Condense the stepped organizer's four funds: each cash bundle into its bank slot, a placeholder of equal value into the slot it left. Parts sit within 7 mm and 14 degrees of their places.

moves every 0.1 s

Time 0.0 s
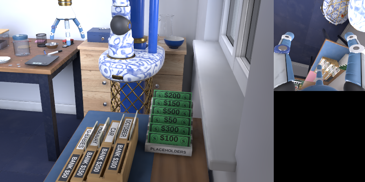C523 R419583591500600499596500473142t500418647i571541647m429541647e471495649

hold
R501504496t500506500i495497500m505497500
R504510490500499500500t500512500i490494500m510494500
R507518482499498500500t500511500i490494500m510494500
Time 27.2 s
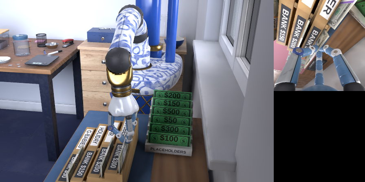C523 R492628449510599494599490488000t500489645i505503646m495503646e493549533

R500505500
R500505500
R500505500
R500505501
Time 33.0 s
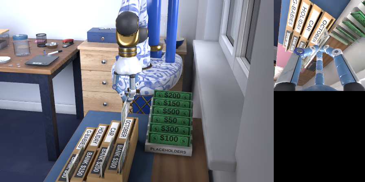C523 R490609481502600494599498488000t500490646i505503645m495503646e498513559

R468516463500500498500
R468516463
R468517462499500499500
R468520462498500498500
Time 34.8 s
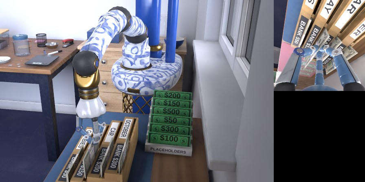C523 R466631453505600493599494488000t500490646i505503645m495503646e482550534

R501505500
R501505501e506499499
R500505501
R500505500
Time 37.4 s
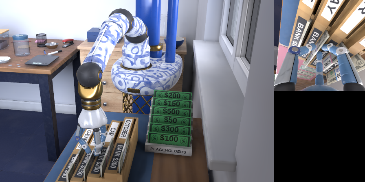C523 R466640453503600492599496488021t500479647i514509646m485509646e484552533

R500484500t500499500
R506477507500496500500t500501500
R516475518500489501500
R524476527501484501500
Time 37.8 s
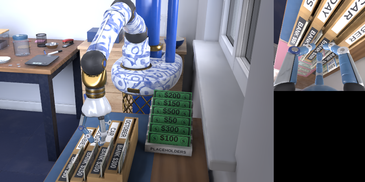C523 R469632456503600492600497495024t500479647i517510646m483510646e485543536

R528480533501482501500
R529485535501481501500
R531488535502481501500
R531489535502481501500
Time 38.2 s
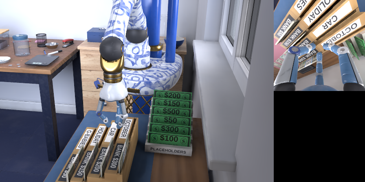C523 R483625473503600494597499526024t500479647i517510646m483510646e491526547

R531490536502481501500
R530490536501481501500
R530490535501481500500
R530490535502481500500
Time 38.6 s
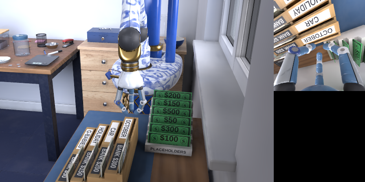C523 R496620488503600495585500552024t500479647i517510646m483510646e494514558

R531490535502481501500e512481525
R531489535501481501500e513482525
R530489535501482501500
R530490535502482501500
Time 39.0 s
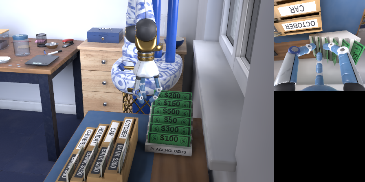C523 R509616503502600497568501574024t500479647i517510646m483510646e499506569

R530490535502481501500
R531490535501481500500
R530490535501481500500
R530491535502481501500
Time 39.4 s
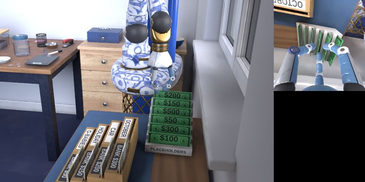C523 R521612517502600498547501588024t500479647i517510646m483510646e502500581

R531492535502481501500
R530495534501482501500
R527500532501483501500
R520506524501487500500
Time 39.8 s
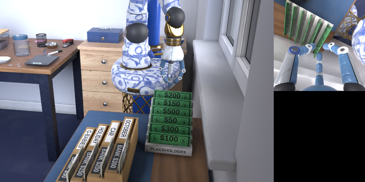C523 R533610532500600499522501598024t500479647i517510646m483510646e504498589

R511511513501492500500
R504510505501496500500
R501505501
R500501500
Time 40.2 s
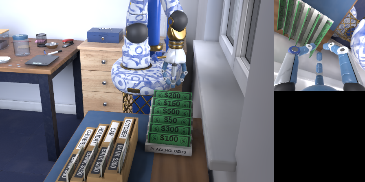C523 R536614535499600500514500599024t500479647i517510646m483510646e505498588

hold
hold
hold
R501506500
R501514500500499499500t500503500i498499500m502499500
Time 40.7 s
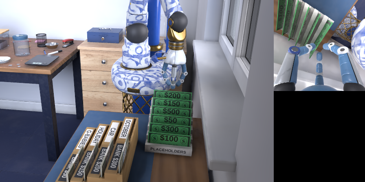C523 R537616535500600500514500599024t500479647i517510646m483510646e505498587

R501518500t500505500i496498500m504498500
R501518500t500505500
R500514500t500505500i496497500m504498500
R500509500t500505500i496497500m504497500
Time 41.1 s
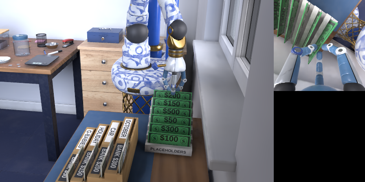C523 R537623535500600500513500599014t500486647i513508647m487508647e506500582

R500504500t500505500i496497500m504497500
R500501500t500505500i496498500m504497500
Rt500500499i496498500m505498500
Rt500499500i495497500m505497500
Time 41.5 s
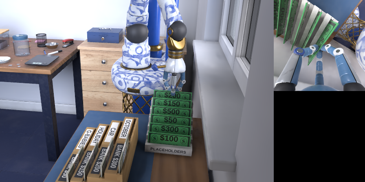C523 R537624535500600500513500599006t500489647i509506647m490506647e506501581

Ri495497500m505497500
Ri497498499m503498499
Rt500510495i489493492m511493492
Rt500518489i479488483m521488483
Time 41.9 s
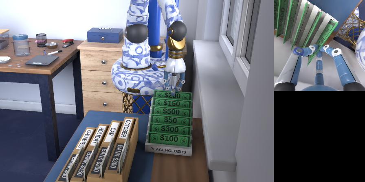C523 R537624535500600500513500599001t500488647i506503647m494503647e506501581

R500498500t500524485i473485476m527485476
R500491500t500522486
R500481500i475485478m526485478
R497471499500501500500
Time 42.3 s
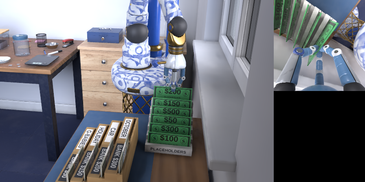C523 R537618535501600500513500599000t500490646i505503645m495503645e506499584

R493465496500503500500
R483468490501509500500
R474478485501515499500
R468490481501518499500
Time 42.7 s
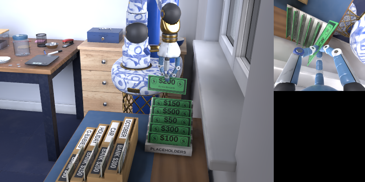C523 R530607531501600500526500597000t500490646i505503645m495503645e502497592

R466500480500519499500
R466506480500519500500
R465509481500518500500
R465510481500518500500
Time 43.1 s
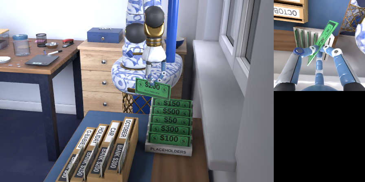C523 R513609522503600500554498584000t500490646i505503645m495503645e499498587

R465510480500518499500
R466510480500518499500
R466510480500519500500
R466510480500518500500e495509480
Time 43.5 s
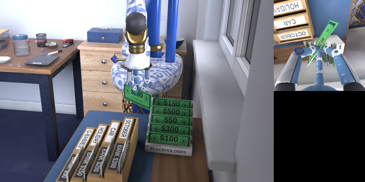C523 R498614513504600500575497566000t500490646i505503645m495503645e495501579

R465510481500518500500
R467510481500518500500
R466510481500519499500
R466510480500518499500
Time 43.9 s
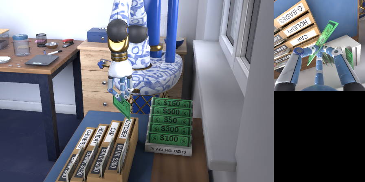C523 R484618504506600500590495543000t500490646i505503645m495503645e492506570

R465510480500518500500
R466511481500518500500
R466512481500519500500
R468514481500518499500
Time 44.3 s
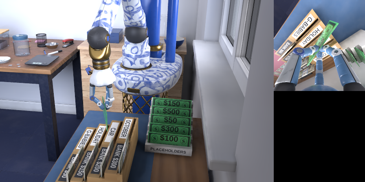C523 R471622497506600499598494520000t500490646i505503645m495503645e486513561

R468517482500518499500
R473522485500518500500
R478525488500517500500
R488522492499512500500
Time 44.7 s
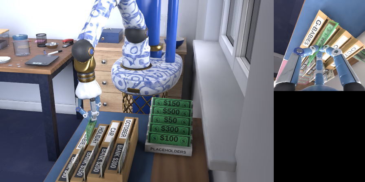C523 R458633489507600498599492491000t500490646i505503645m495503645e481522552

R495516497499506500500
R499508500
R500502500500501500500
hold
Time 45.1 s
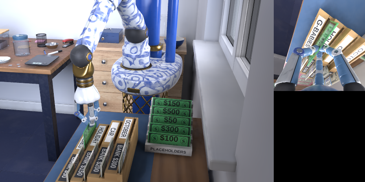C523 R457636489507600497599492487000t500490646i505503645m495503645e479524550

hold
hold
R500501501499500501500
R500503502
R500504502500500502500
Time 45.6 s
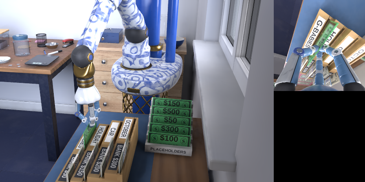C523 R457637489506600497599493487000t500490646i505503645m495503645e480524550

R500505501
R500505501
R500505501
R500505500
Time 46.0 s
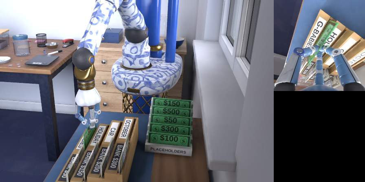C523 R457639490505600497599494487000t500490646i505503645m495503645e480525549

R500505500
R500505500
R500505500
R500505500
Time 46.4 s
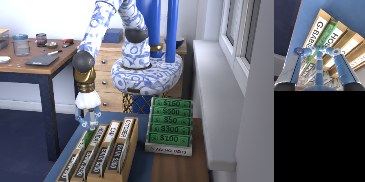C523 R457642489505600497599495487000t500490646i505503645m495503645e480526548

R500505500
R500505501
R500505501
R500505500
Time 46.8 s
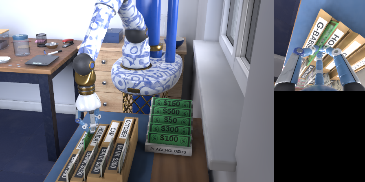C523 R457644490505600497599495487000t500490646i505503645m495503645e479527547

R500505500
R500505500
R500504500
hold
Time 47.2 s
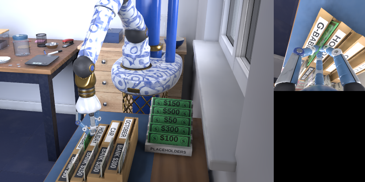C523 R457646490505600497599495487000t500490646i505503645m495503645e479529547

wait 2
Rt500520488i476486480m524486480
R500499500t500510493i487493489m513493489
Rt500497499i504502498m496502498
Rt500490501i512507501m488507501
Rt500490502
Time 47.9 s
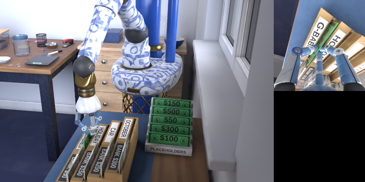C523 R457646489505600497599495487007t500486645i509505644m491505644e479529547

Rt500492502
R500498500t500498500i504502501m496502501
R500490500
R502481501500499500500e508490506
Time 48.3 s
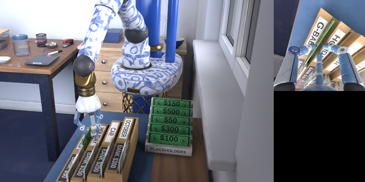C523 R457644489505600497599494487024t500479646i517510646m483510646e479528547

R511478503500493500500
R521479505500486501500
R526483506500482501500
R530487507500481501500
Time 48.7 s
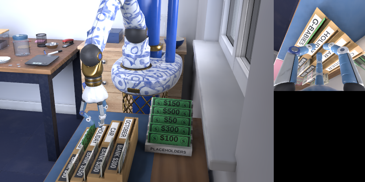C523 R465635491505600497600496505024t500480646i517510646m483510647e484521552

R531490507501482500500
R531491507501482500500
R532493507500481501500
R532493508500482501500
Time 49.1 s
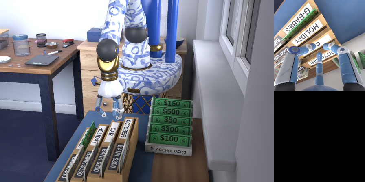C523 R477632494504600499596496529024t500480646i517510646m483510647e489516556

R533493508500482500500
R532494507500482500500
R532494507500481500500
R532494508500481501500
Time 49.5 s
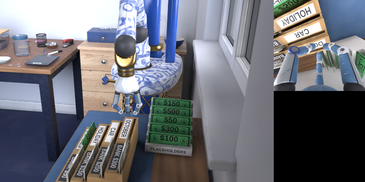C523 R493629498503600499582498557024t500480646i517510646m483510647e494513560

R532493508500481501500
R532493508500482500500
R532493507500482500500
R532493507500482500500
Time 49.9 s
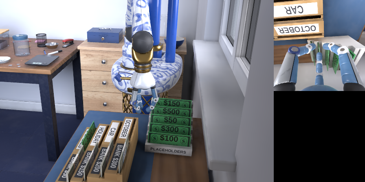C523 R505626501502600499566499575024t500480646i517510646m483510647e498510563

R533494507501481501500
R532495507500482501500e513498504
R532496507500482500500e513498504
R532497508500482500500
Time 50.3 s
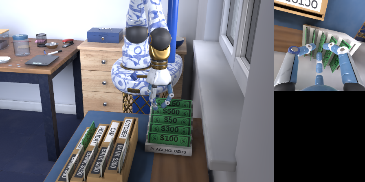C523 R521624505501600500540500592024t500480646i517510646m483510647e503509565

R531501507500482500500
R529506507500483500500
R519510505500487500500
R508511502500492500500
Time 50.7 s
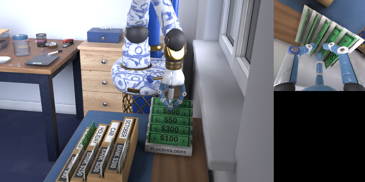C523 R532626507500600500516500599024t500480646i517510646m483510647e507510564

R502507501
hold
hold
hold
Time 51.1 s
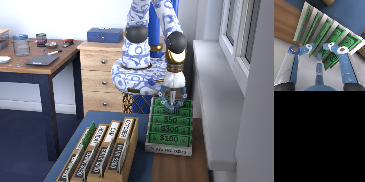C523 R533628508500600500514500599024t500480646i517510646m483510647e507511563

hold
R500506499
R500513498t500502500i498499500m502499500
R500517498t500504500i496498500m504498500
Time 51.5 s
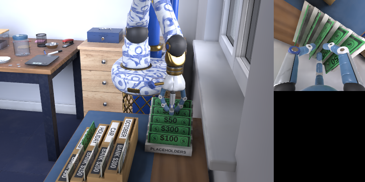C523 R533632507500600500514500599022t500481646i517510646m483510647e507512561

R499518500
R500514500499499500500t500504500i496498500m504497500
R500509500t500504500i496498500m504497500
R500504500t500504500i496497500m504497500
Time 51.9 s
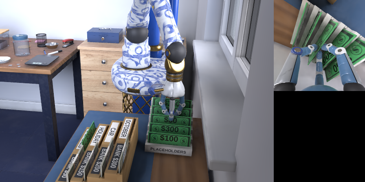C523 R533637507500600500513500599013t500485646i513507647m487507647e508515558

Rt500504500i496497500m505498500
Rt500504500i496497500m505498500
Rt500504500i495498500m505497500
Rt500499500i495497500m505497500
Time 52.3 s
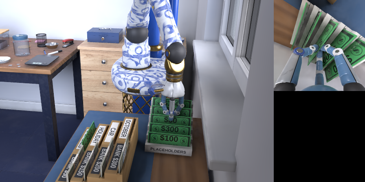C523 R533637507500600500513500599004t500489647i509505647m492505647e508515558

Rt500501500i498499499m502498499
Rt500510495i489493492m512492492
Rt500519490i479487483m522487483
R500498500t500524485i473484476m528484475
R500490500m527484476
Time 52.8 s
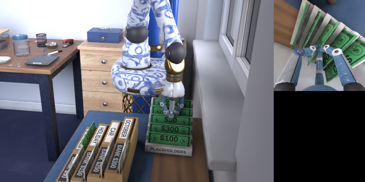C523 R533637507500600500513500599000t500490646i506504646m495503646e508515558

R500481500500501500500
R497473500500505500500
R493470498501510500500
R486472495501514499500i474485478
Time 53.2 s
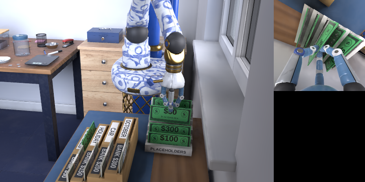C523 R532626507500600500520500598000t500491646i505504645m495503646e506511563

R479478493501518499500
R474484492501519499500
R471489491501519499500
R470494491500519499500
